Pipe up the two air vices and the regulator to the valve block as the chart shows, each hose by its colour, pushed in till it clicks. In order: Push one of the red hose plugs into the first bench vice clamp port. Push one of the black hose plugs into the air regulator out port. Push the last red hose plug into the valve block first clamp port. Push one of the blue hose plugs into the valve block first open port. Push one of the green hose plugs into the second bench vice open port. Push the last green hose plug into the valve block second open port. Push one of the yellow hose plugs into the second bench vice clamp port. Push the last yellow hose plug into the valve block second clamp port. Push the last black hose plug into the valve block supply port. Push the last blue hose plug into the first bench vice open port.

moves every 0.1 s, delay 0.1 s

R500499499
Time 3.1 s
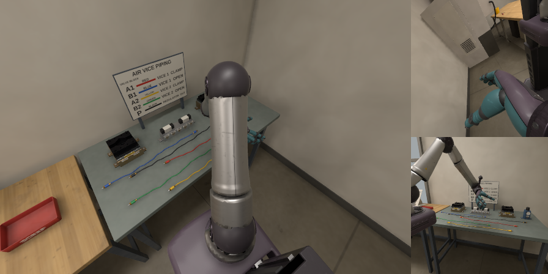C549 R561636380585540533530514405096t515488623i521606624m504606625r487607622l472604602e515551330 E469549

Rm500498500
Ri498500500m500481499r500489501l500498501
Ri496500500m500456485r500458494l502476507
R501500499i495500500m502444462r502436467l506446496
Rm502458456r503448447l507438468
Ri498500500m502482468r502476456l504462454
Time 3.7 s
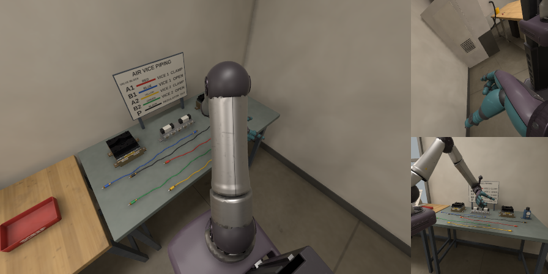C549 R561636380585540533530513405076t515488623i517605624m505553600r488551604l476564606e515551330 E469549

Rl502488463
Rm500499494l500500484
Rm500500496r500501495l501500494
Rr500501496l501500498
R500500500502500500500m500500498
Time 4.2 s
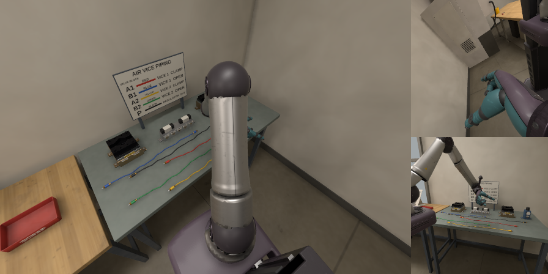C549 R561636380586540533530513405072t515488623i516605624m506544575r490540567l479539560e515551330 E469549

R500501501504500500500
R499502503508500500500
R499504505511500500500
R498505507515500500500
R498507509518500500500
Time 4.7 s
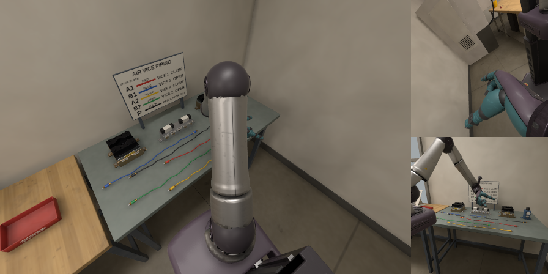C549 R561637381586537536530522407072t515488623i516605624m506544574r490540567l479539560e514551330 E469549

R496508511521500501500
R495510513525500502500
R493512514528501503500
R492513515531501505500
R490514517533502507500
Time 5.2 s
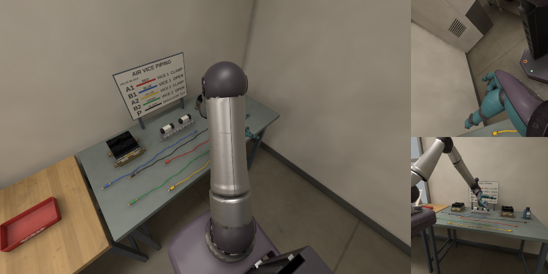C549 R558641388585524546528554421072t515488623i516605624m506544574r490540567l479539560e513551330 E469549

R488516518535503509500
R485518518536505511500
R482519518537506514500
R479521518538507517500
R475522517538508520500
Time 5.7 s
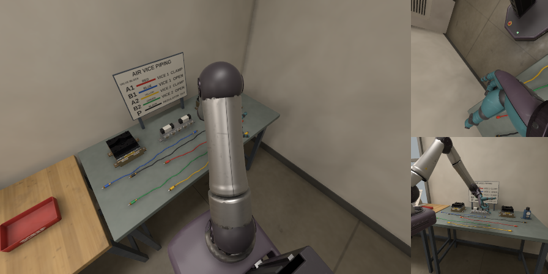C549 R552648395586512549513589456072t515488623i516605624m506544574r490540567l479539560e510551329 E469549

R472523517537509523500
R468524516536511527500
R465525515534512530500
R461526513532513533500e497498497
R457526511529514536500
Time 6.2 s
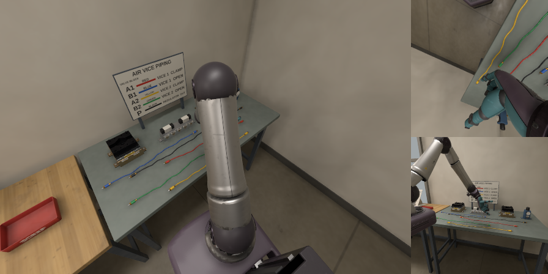C549 R540658402588520543475597505072t515488623i516605624m506544574r490540567l479539560e507551328 E469549

R452526508526515538500
R449525506522517540500
R446523503518517542500e494499497
R444521499514518543500e496499498
R443518495510518543500e496499497
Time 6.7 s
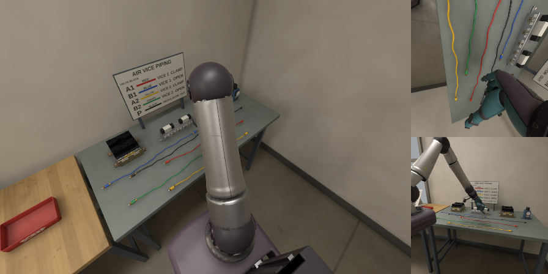C549 R519670405577554535436565542072t515488623i516606624m506544574r490540567l479539560e505550327 E469549

R442515492506518543500e495499497
R442512488502518542500e495499498
R442509485498518541500e495499498
R443505482495517540500e495500498
R446503480492516538500e495500498
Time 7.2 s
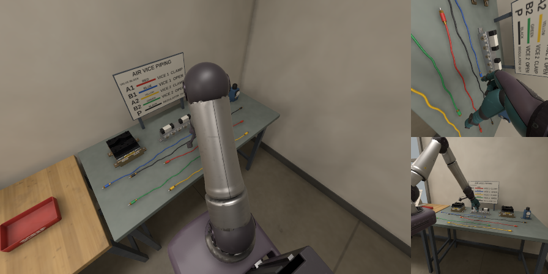C549 R497676401547585524424525560072t515488623i516605624m506544574r490540567l479539560e503550326 E469549

R449500478490516536500e495500498
R453497477488515533500e495500498
R457495477486514530500e496500498
R461494477485512528500e496500499
R465493477485510525500e497500499
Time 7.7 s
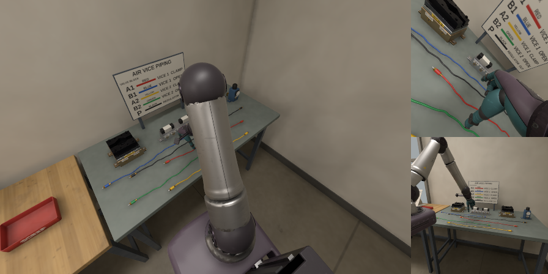C549 R473676391502600502434500575072t515488623i516605624m506544574r490540567l479539560e501550325 E469549

R469492478485509522500e497500499
R474492480486508519500e497500499
R478492482487507516500e497500499
R483492484489506514500e498500499
R486493487491505511500e498500500
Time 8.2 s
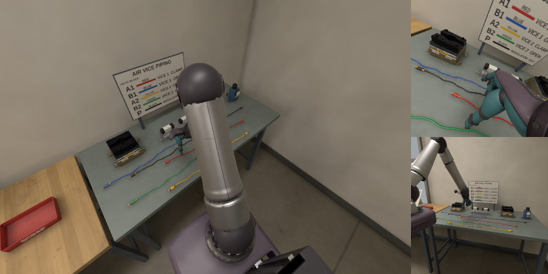C549 R462673383477596486442498582072t515488623i516605624m506544574r490540567l479539560e500550324 E469549

R490495490493504508500e499500500
R493496493495502505500e499500500
R496498495497501503500
hold
hold
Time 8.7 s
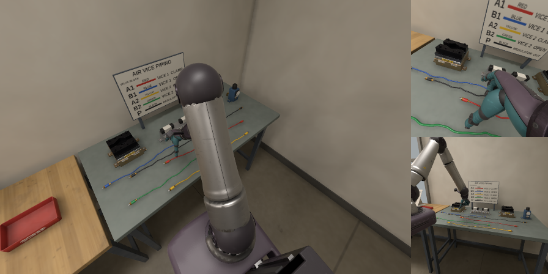C549 R458671380468592479446500584072t515488623i516605624m506544574r490540567l479539560e499549324 E469549

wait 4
R502499499
hold
hold
hold
R501500499t500501500i500499500
R500507501t500512501i500489501
R498515503t500511501i500488501
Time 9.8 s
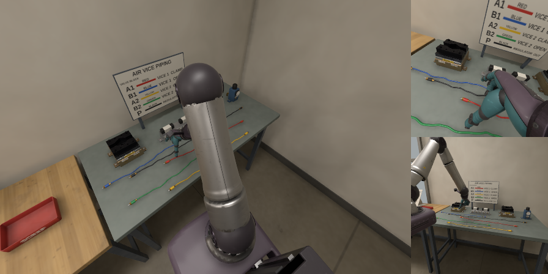C549 R458671380467592479446500584070t515489623i516604624m506544574r490540567l479539560e499550324 E469549

R496526505t500513499i499485495
R494533507t500511494i500486488
R494539507t500513486i501486483
R494541506t500512485i501489488
R496539505t501511488i501490494
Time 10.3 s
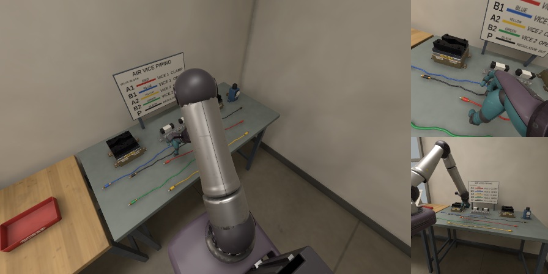C549 R456681382467592479446500584039t515509618i516581614m506544574r490540567l479539560e497556331 E469549

R497533503t502513494i501490499
R499521501t501509498i501495500
R500511500t501506499i501495500
Rt499499500i500497499r500500499l500500499
Rt500506497i501490495m500500498r500500497l500500498
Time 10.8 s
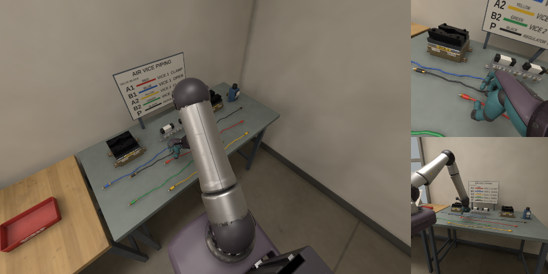C549 R455693383467592479446500584016t517525606i517568608m506544574r490540567l479539560e494566339 E469549

Rt500501500i500498500m501500500r500500499l500501500
Rt501503500m500500501l500500501
R500500499t501502500i500498501m500500501l500500501
R496506497t501501501i500501501
R491514495500499500500
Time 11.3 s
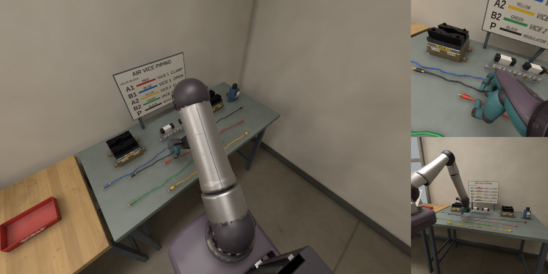C549 R455693383467592479446500584010t517529606i518563607m506543574r490540566l479539560e493566339 E469549

R486521494500498500500t500499501
R484526493500497500500
R485527493
R487527494500498500500
R490524495500498500500
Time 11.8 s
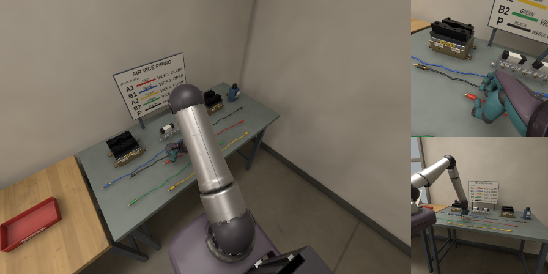C549 R449702381468592478444500583011t518528607i518565608m506543574r490540566l479539560e488574343 E469549

R493522496
R496518497
R498514498
R499508499
hold
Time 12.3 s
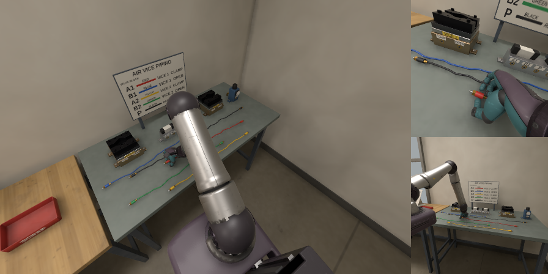C549 R447710380468592477442500582011t518528607i518565608m506543574r490540566l479539560e486580345 E469549

hold
Rt499500500
R500505498i499501500
Rt498500500
Rt499505501i500496501
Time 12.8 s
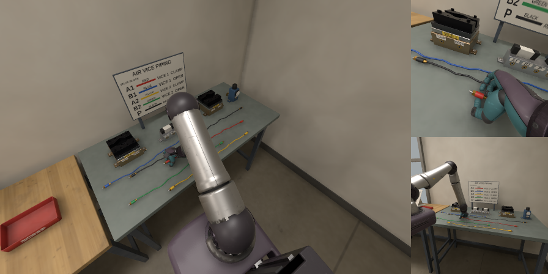C549 R446710380468592478442499582011t518528605i518565607m506543574r490540566l479539560e486580345 E469549

hold
hold
Ri500495500
R501505497t499502500i501495500
Rt499502500i501495500
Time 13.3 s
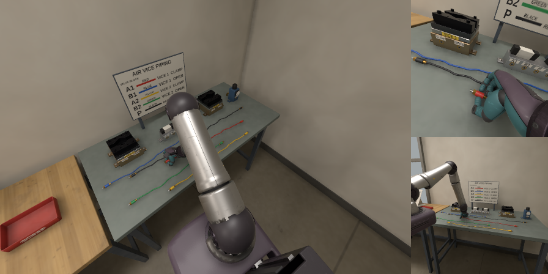C549 R446710381468592478442499582005t518533606i518561608m506543574r490540566l479539560e486580345 E469549

Rt499497500i501495500
Rt499502499i500497499
Rt500509496i501491495m500500498r500500498l500501498
Rt501516493i503487492m500500497r500500497l501500497
R501503497t501517492i503486491m500500497l501501497
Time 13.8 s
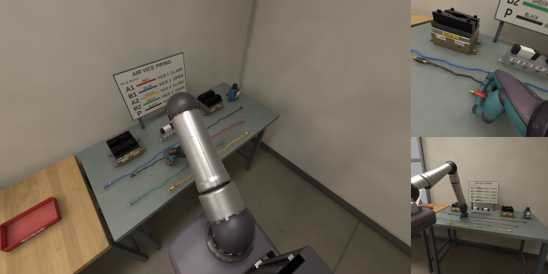C549 R446710380468592478442500582001t518534604i519557606m506543572r490540564l478539558e486580345 E469549

R501496497500501500500t501517492i503485492m500500497r500500497l501501497e496497496
R499488495500503500500m500500497r500500497
R495478491500507500500m500500497l500500498
R489468488500510500500t501512494i502488493m500500497r500500497l500500498
R479465483500514500500t501508496i501492496m500500497l500500498
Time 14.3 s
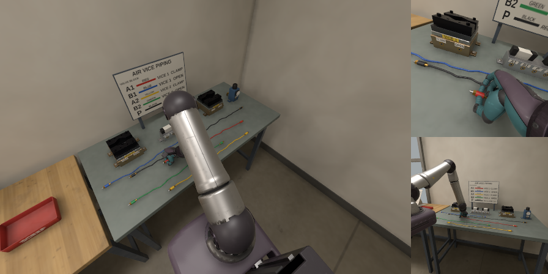C549 R445705378467592480447500585000t517535606i520557607m506543568r490540560l479540554e484575341 E469549

R471465479500518500500t501506497i500493497m500500497r500501497l500501498
R463468474500521500500i499493496m500500497l500501498
R459470472500523500500t502509495i501491495m500501498r500501498l500501498
R458475473500525500500t502511494i502489494m500501498r500501498
R459479476500525500500t502513493i502488493m500501499
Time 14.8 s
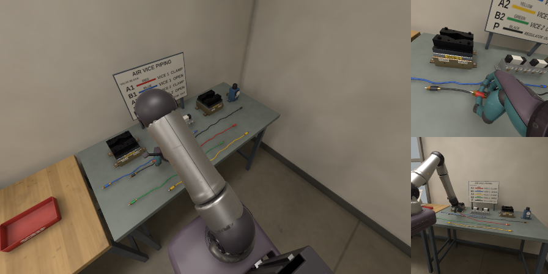C549 R431692370463592490473500596001t518535606i518557607m506544563r490541557l478541551e470564320 E469549

R462484479500525500500t502514492i503487491r500502499
R465487483500525500500t503516491i503485490
R469490486500526500500
R471493490500526500500t503517491
R473496492501525500500
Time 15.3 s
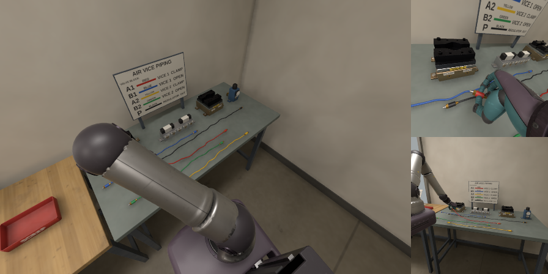C549 R419688364462592501504501600001t518535605i519557607m506545563r490543556l478542551e455565296 E469549

R474497495501525500500
R475499496501525501500
R476501498501525501500e474577429
R478504499501525501500
R480508500501525500500t502515492i503486492
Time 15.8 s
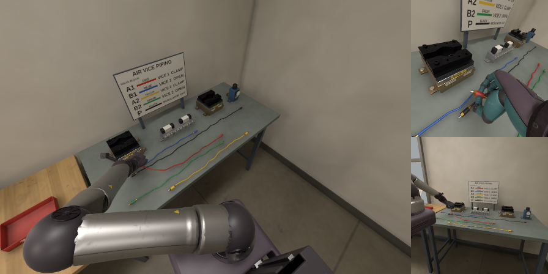C549 R408689364464592515542501591001t518535605i519557607m506545563r490543556l478542551e438592259 E469549

R481514501501524500500t502516491i503485491
R483519502501524500500
R485524502501522499500
R488527503501520499500
R492529504500516500500t502515492i502486492
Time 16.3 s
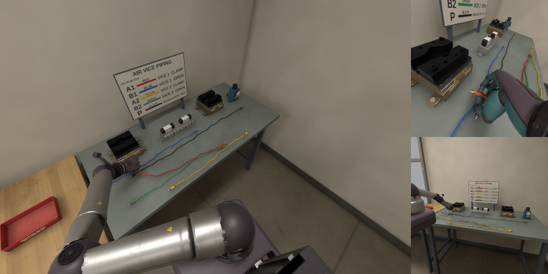C549 R401695365471592526566500575001t518535606i519557607m506545563r490543556l478542551e435613254 E469549

R494528504500512500500t502510495i502490495m500501499l500501499
R498521503500508500500t502506497i501493497
R499511501
Ri499493496
hold
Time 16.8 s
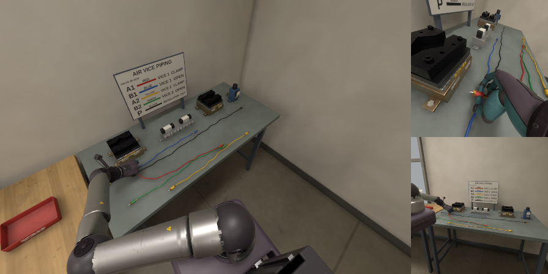C549 R399704366475592530576499565002t518534606i520557608m506546562r490543556l478542550e435625259 E469549

hold
hold
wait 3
R501498500
hold
hold
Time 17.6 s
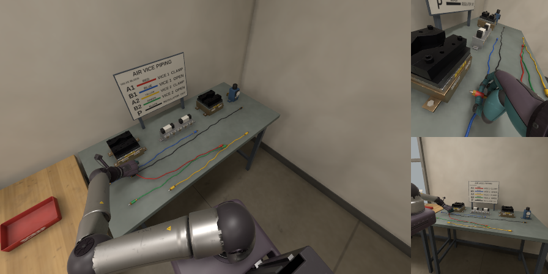C549 R399704366475592530576500565002t518534606i519557608m506546562r490543556l478542550e434625259 E469549

R497500505498503499500
R492502509497506498500
R488502514497506498500
R487501516
R488499515
